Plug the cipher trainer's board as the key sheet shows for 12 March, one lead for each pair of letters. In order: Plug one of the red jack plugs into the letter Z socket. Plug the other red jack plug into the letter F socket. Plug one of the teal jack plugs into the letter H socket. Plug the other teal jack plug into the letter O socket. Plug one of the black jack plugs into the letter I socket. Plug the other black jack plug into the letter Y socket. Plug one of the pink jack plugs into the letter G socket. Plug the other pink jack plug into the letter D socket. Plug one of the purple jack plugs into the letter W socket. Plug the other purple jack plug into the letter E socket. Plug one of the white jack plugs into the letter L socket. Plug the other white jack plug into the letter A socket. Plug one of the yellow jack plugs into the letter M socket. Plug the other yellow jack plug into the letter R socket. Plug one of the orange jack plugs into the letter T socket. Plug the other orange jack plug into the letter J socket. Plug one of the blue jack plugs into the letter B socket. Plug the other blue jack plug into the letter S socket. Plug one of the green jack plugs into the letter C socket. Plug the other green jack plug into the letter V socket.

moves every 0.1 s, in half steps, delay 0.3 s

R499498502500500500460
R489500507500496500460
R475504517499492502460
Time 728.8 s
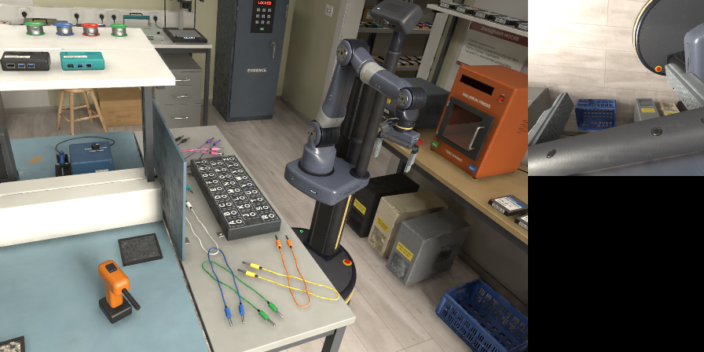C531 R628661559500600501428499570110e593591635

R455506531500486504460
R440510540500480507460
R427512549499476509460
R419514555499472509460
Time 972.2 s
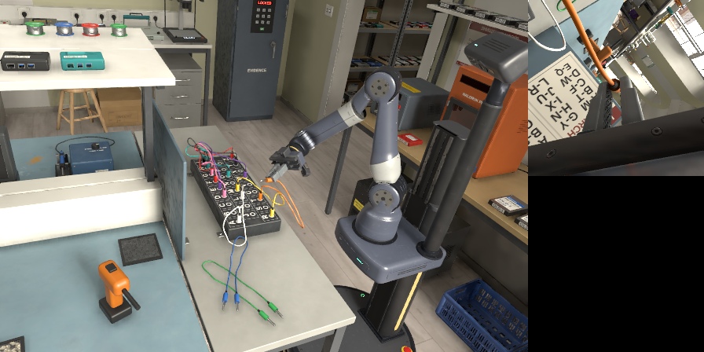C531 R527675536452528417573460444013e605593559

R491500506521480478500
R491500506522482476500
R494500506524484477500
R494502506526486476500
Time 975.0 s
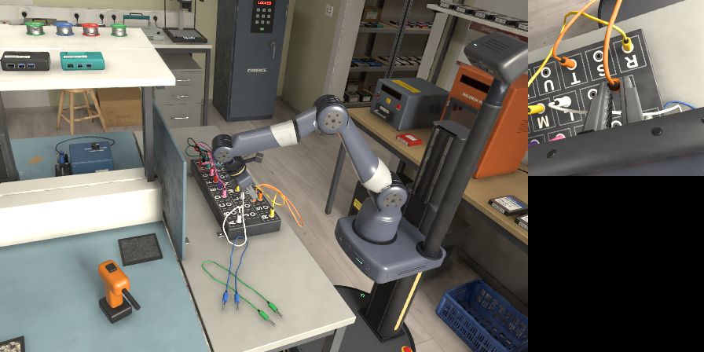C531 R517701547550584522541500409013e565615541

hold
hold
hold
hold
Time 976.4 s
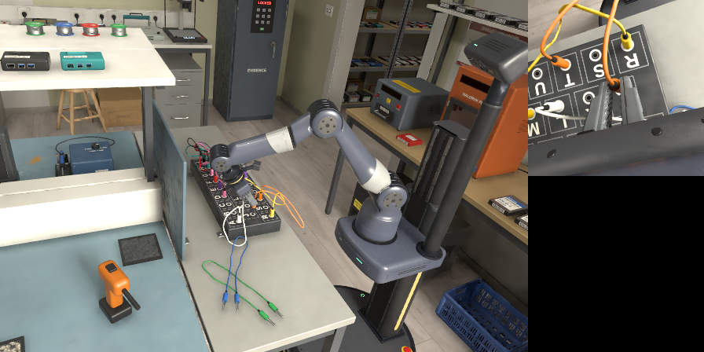C531 R518707548553582523540500408013e561619540

hold
hold
hold
R502510501
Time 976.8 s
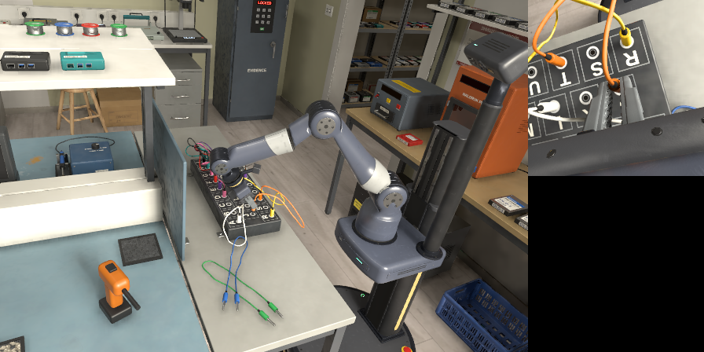C531 R518710548552582522540499408013e561620540

R502518501
R503524499
R503524499
R503526499
R503528499
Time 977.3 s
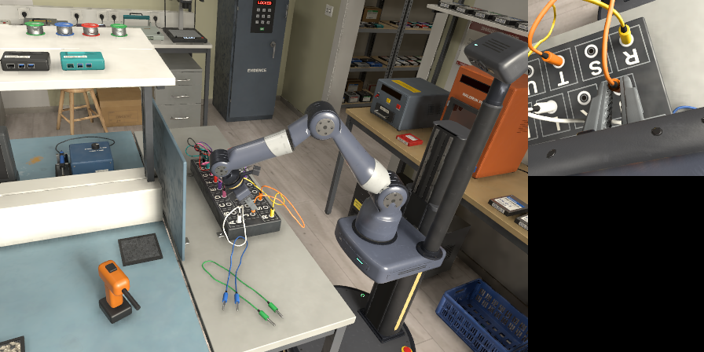C531 R518712548552582523540499408013e560620540

R503522499
R503518499
hold
hold
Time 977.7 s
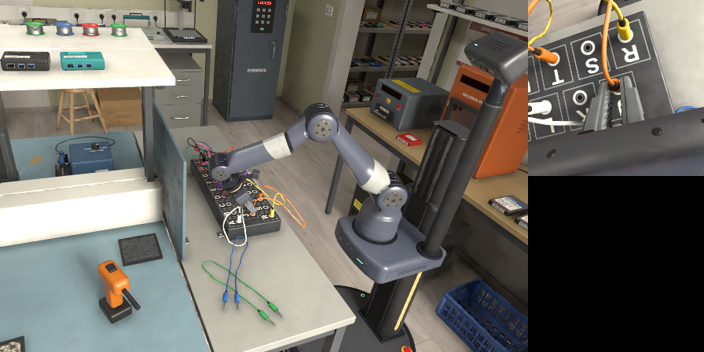C531 R518715548553582523540500408013e559622540

R504510500
R503502502
R503498502
R503496499
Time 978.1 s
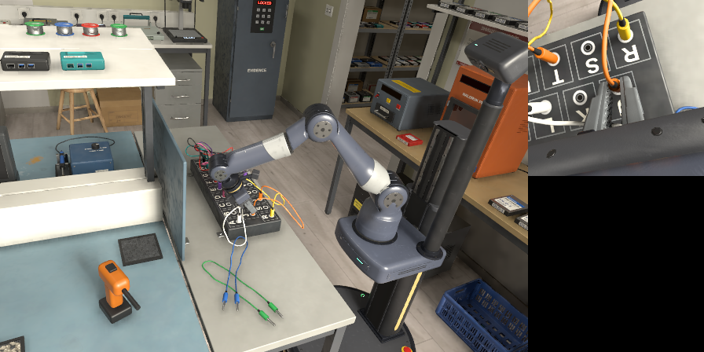C531 R518715548553582523540500408013e558622540

R503494499
hold
hold
R503494499500500500514
hold
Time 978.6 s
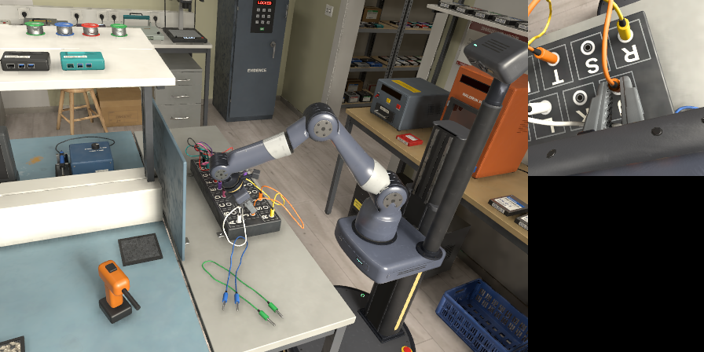C531 R518715548552582523540500408013e559622540

hold
hold
R496492500
R489478495
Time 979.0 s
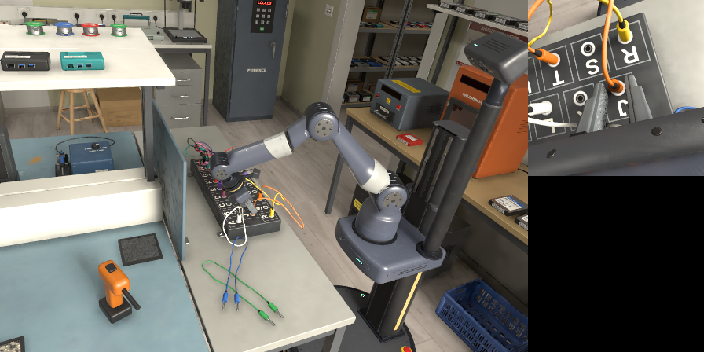C531 R518714548552582523540500408027e559621540

R480458490
R472436488
R471420486
R472410485499498502500
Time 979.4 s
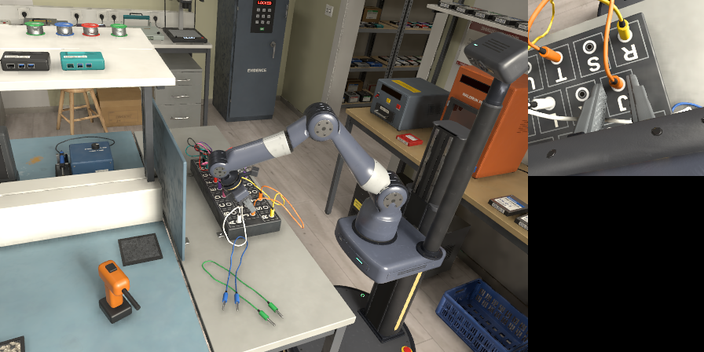C531 R516711547552582523540500408027e559621540

R479420480490494505493
R491444473479488508500
R498470468472484511500
R500482467469482512500
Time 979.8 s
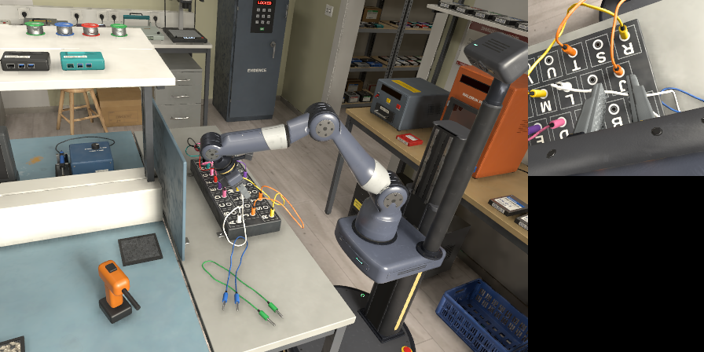C531 R509694544551583522541499409027e560621539

R500486467470480510500
R498488466470480510500
R500492462468482510500
R500492462468482510500
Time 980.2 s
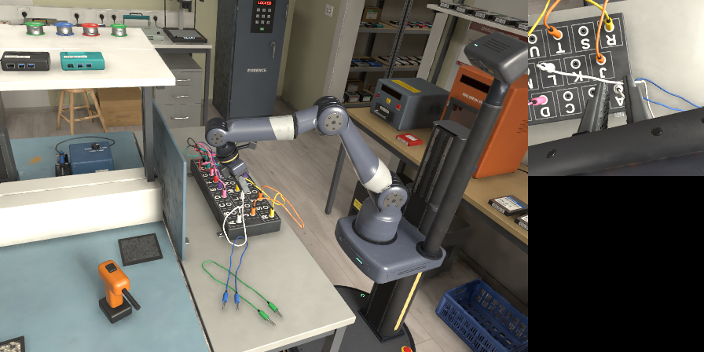C531 R508687537542590510553485416020e565615539

R499494464470482510500
R499494464471482513500
R500494462471482513500
R498494461470482514500
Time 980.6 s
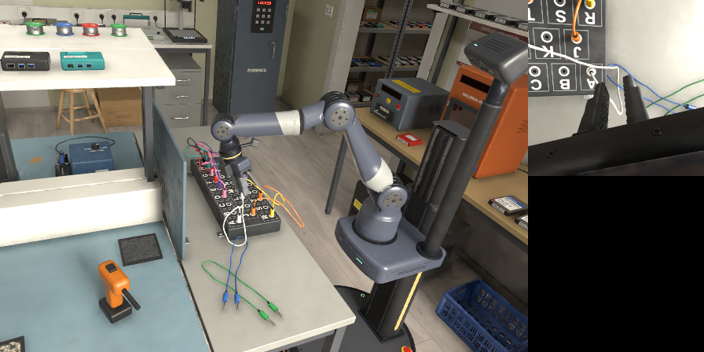C531 R507686528534594494566472430020e569611540

R499498460468482513500
R499496460470482514500
R499496460470484514500
R499496457469484516500
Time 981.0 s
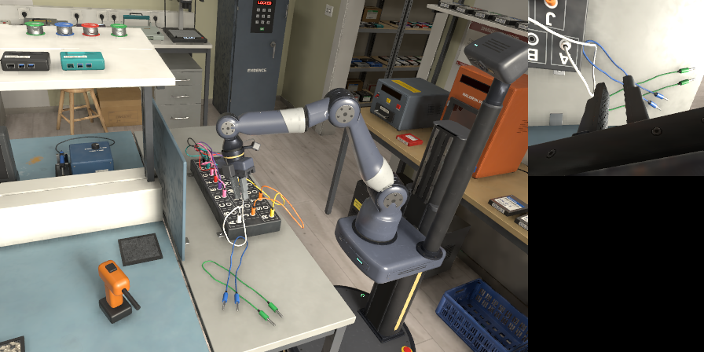C531 R506685520527594478577465447020e572609541

R499496457471486517500
R500496455472486518500
R498496454471486520500
R498498454471488520500
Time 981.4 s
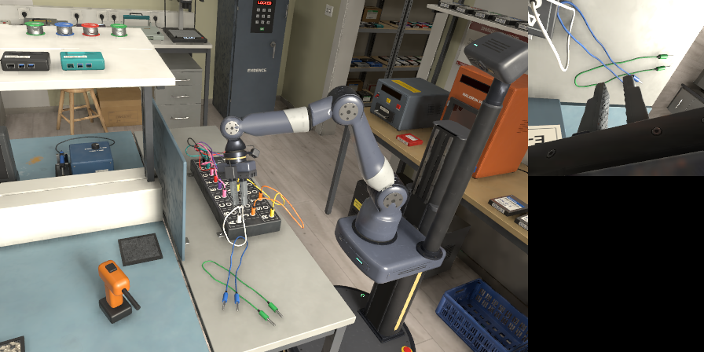C531 R506685510520589460587465465020e575607541

R499498452470490521500
R498498450472490523500
R498500447474490524500
R497504444472492525500
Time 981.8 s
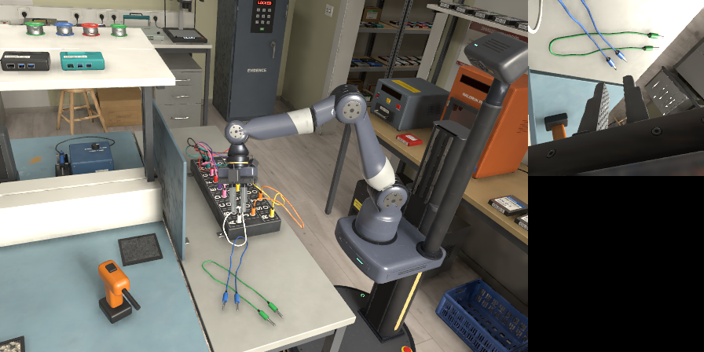C531 R505684500511581443594473481020e577605541

R498512440472494525500
R499522433474494526500
R498540431478496524500
R496562434481498519500
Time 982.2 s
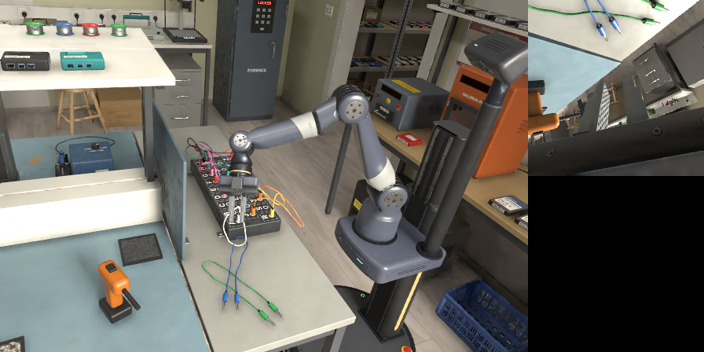C531 R504685490503571430599487490020e578605540

R495580443487500513500
R498594458
R500592474498502499500
R500584486501502494500
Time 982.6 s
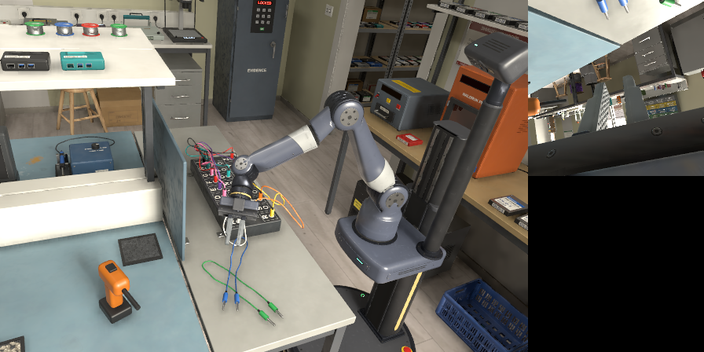C531 R503693475494559419600503495020e573609535

R500570493503500492500
R501550498501500494500
R502530501500500496500
hold
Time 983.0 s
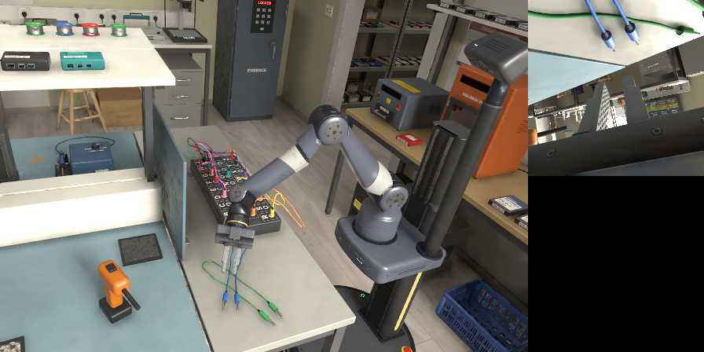C531 R502716468493557418600502494020e563619530

hold
hold
hold
hold
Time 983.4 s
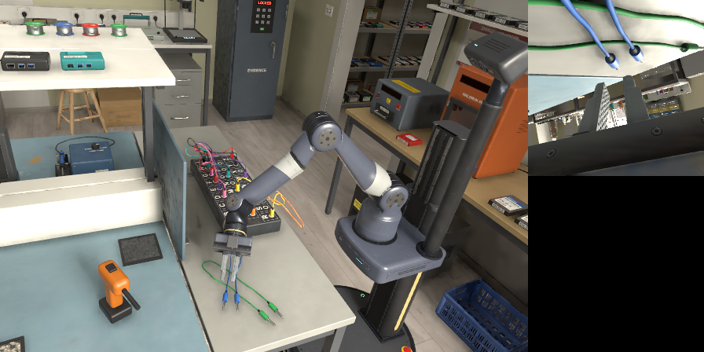C531 R502721467495557418600500494020e559624529

R502498504
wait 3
R501514487500498500510
R500530474
R500536469500498500500
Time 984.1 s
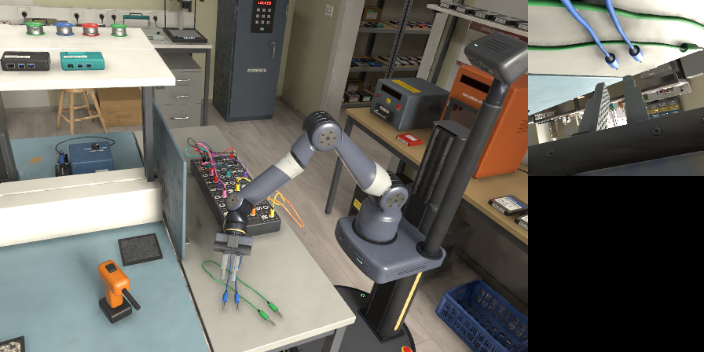C531 R502721468495558418600500494020e559623529

R500532474
R502526482
R503518492
R502506497
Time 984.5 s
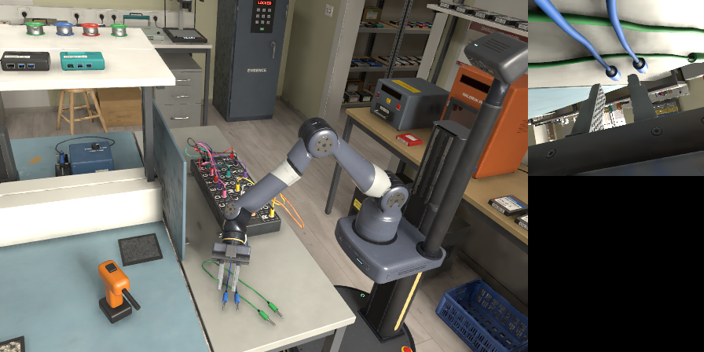C531 R502727462496558418600500495030e557628526

R501502498
hold
R501502498500498500471
hold
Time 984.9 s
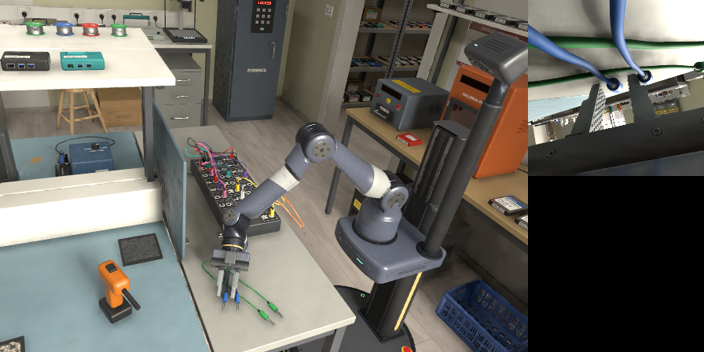C531 R502730461496558418600500495030e555631524

hold
hold
hold
hold
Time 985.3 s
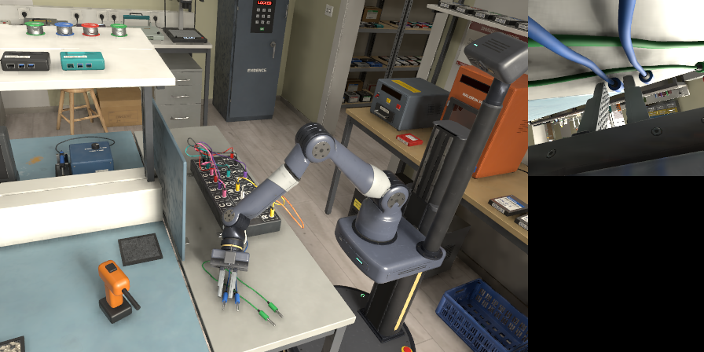C531 R501730461496557418600500496020e555631524

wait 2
R504486500501500503500
R503464502500500504500
R501438506497500508500
R502422508498498511500
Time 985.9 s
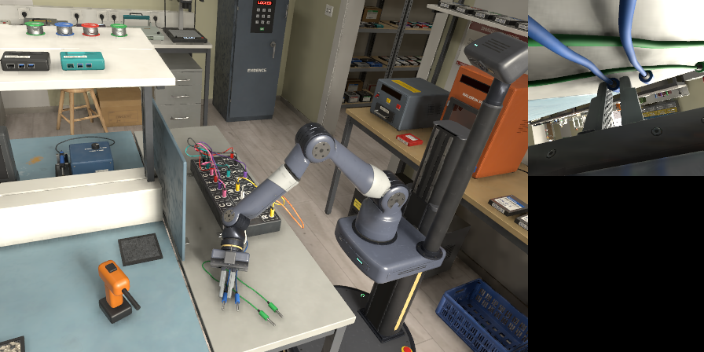C531 R501730460497557418600500496012e555631524

R502406513500498512500
R502400520502498513500
R502398532504496512500
R501404540509494512500
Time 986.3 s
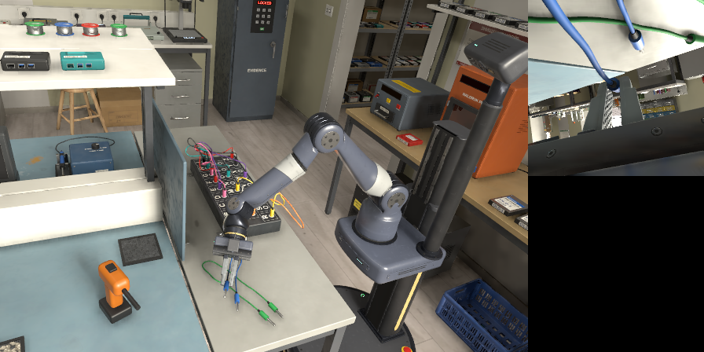C531 R502717461493557418600507496012e561623526

R499414554516494512500
R500424564522496509500
R498442574529498506500
R498458579534498502500
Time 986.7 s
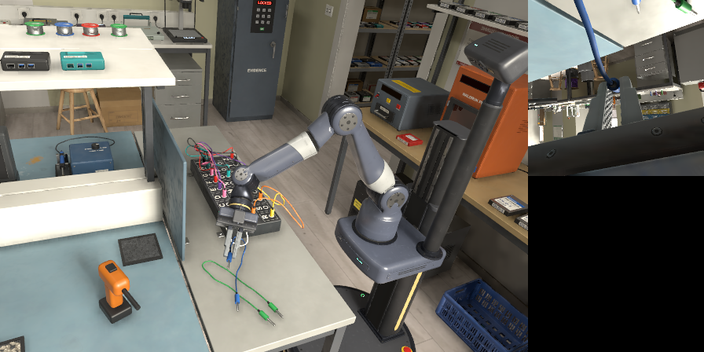C531 R502698467491559420599515499012e572611531

R498476579535500501500
R499488577536502499500
R500494573537504497500
R498500567537506497500
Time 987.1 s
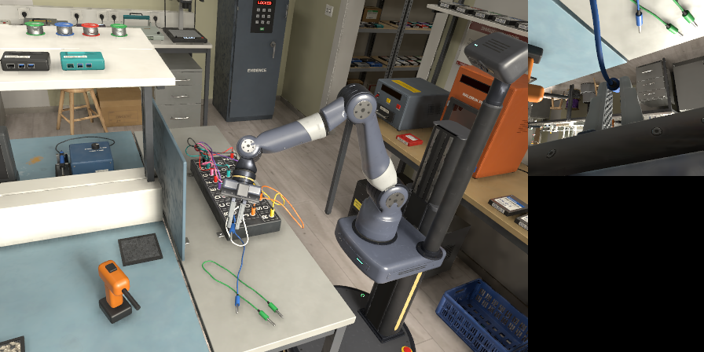C531 R502684485490576436598519506012e582603537

R498502564537506497500
R499502566537508497500
R499502563536508499500
R500502561536510499500
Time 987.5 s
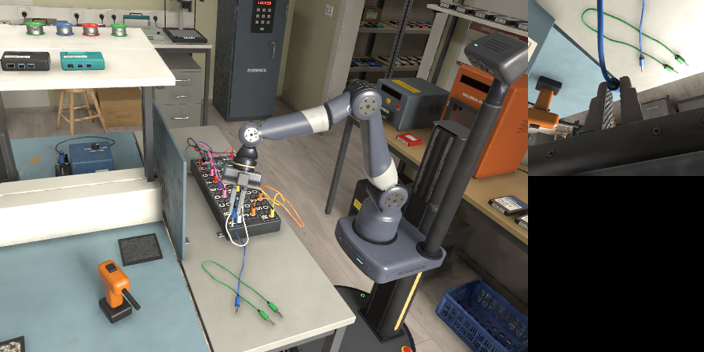C531 R501684500490591459599515507012e585600538

R500502561534510498500
R500502561534510498500
R498506560536510499500
R499508558536512499500
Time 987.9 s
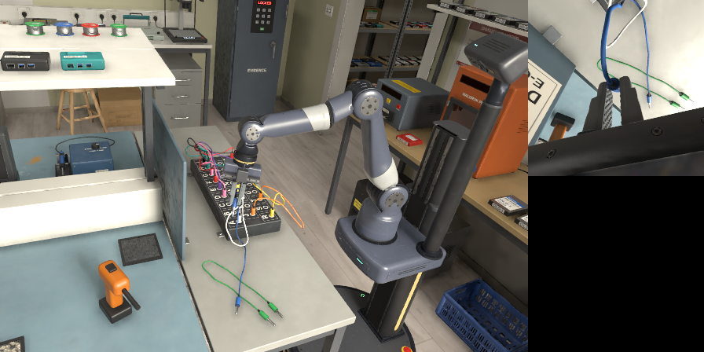C531 R501684514490598485599511504012e586600538

R500510557536512499500
R500512557534510498500
R498518556534510498500
R499524554534510498500
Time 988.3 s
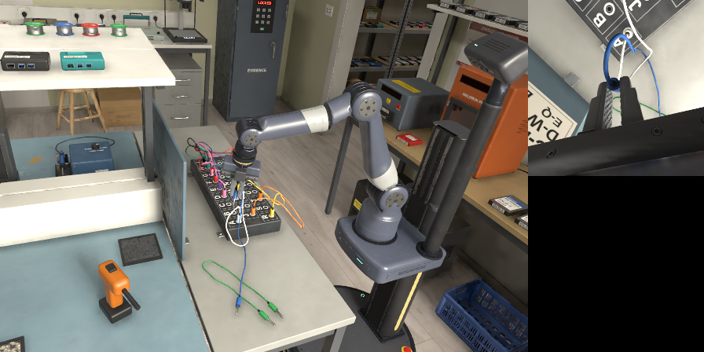C531 R501686527492599512600508498012e585601537

R499530551535510496500
R500540549535508493500
R500552542530506493500
R502558532522504490500
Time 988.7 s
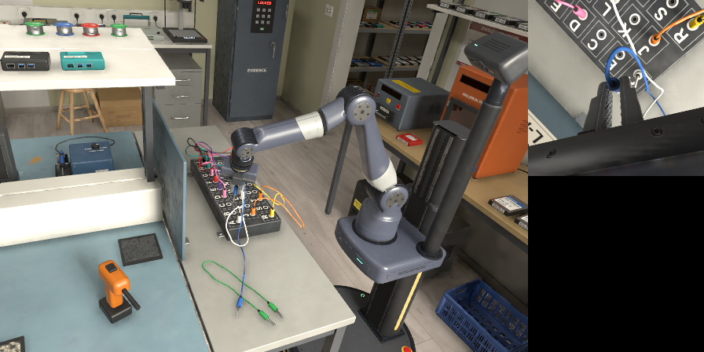C531 R501690538496593538599507493012e581603535

R502552520515502491500
R502538508509502494500
R503520502502500497500
hold
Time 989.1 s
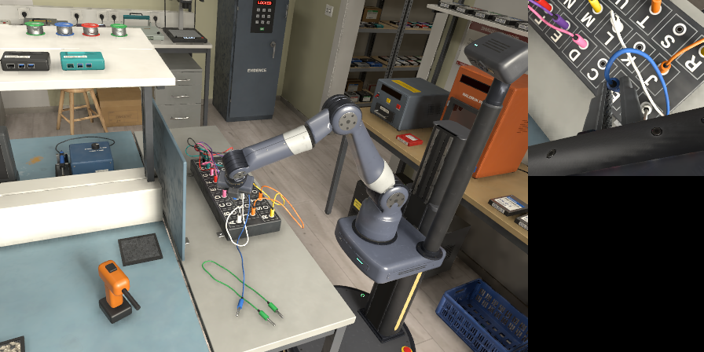C531 R501702546504583556599502490012e572611532

R502498501
hold
hold
R501504503501500498500
